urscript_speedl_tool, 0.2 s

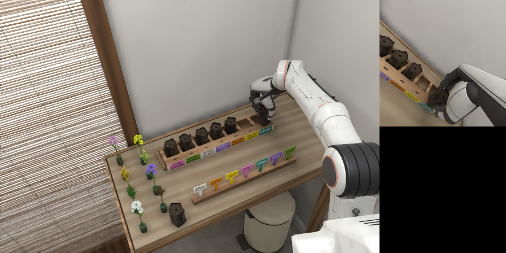R 235 795 907, 16 98 6, -40 1 92, 41, tips 21 34 177, 34 97 178, 9 97 178, -14 61 79, -31 59 72. Base. Camera 918, -5 68 73, 100 8 0

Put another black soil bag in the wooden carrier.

speedl(in_tool([0.155, 0.113, -0.042, 0.00, 0.00, 0.00]), a=5)
rq_move(205)
set_thumb([0.000, 0.000, 0.000])
set_index([0.000, 0.000, 0.000])
set_middle([0.000, 0.000, 0.000])
set_ring([0.000, 0.000, 0.000])
set_little([0.000, 0.000, 0.000])
set_base([0.000, 0.000, 0.00])
